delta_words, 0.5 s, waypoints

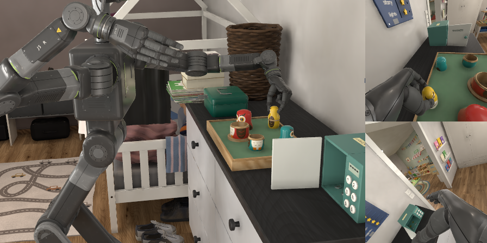R -41 184 1178, 82 37 42, 42 9 -90, 96, tips 15 -12 123, 21 106 124, 4 106 125, -13 107 122, -28 104 102. L 353 563 1840, -30 91 -30, -71 1 71, 17, tips 16 -24 124, 15 -66 125, 6 -45 63, -10 -42 56, -22 -41 51. Camera 675, -1 31 95, 100 3 0

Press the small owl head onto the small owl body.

R right 0 L left 1 down 22 tipaway 0 close 15t502459482i508541479m500500500r499499500l500500500
